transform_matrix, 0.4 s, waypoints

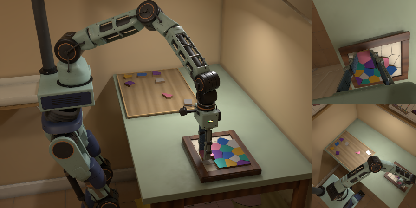R 482 -393 73, 0 0 -100, -2 100 0, 45. Base. Camera 89 -1541 907, 16 87 -47, 98 -20 -3
matrix: -1.000 -0.017 -0.001 0.482 -0.017 1.000 0.001 -0.393 0.001 0.001 -1.000 0.073; gripper: 0.045
base: 0.000 0.000 0.000

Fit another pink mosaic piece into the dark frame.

matrix: -1.000 -0.021 0.000 0.485 -0.021 1.000 0.000 -0.392 0.001 0.000 -1.000 0.068; gripper: 0.040
